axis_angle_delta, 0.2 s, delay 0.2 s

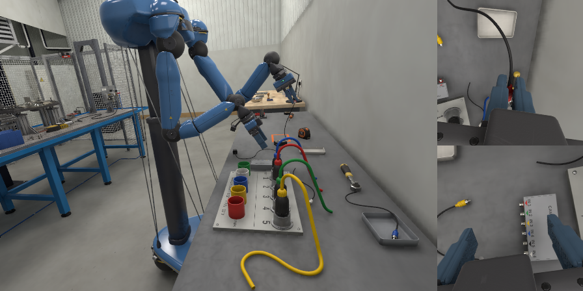R 439 -137 105, 51 0 -86, -1 -100 0, 94. L 590 -13 273, 46 -14 -87, 87 -13 48, 11. Base. Camera 438 -1172 444, -19 93 -31, 98 17 -9

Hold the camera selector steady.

right position: 0.3 -5.3 -3.0; rotation: -0.06 -0.27 -0.96 3.8
left position: -6.5 -5.0 -4.4; rotation: -0.33 0.94 0.11 7.6; gripper: 0.0
base: 0.0 0.0 0.0
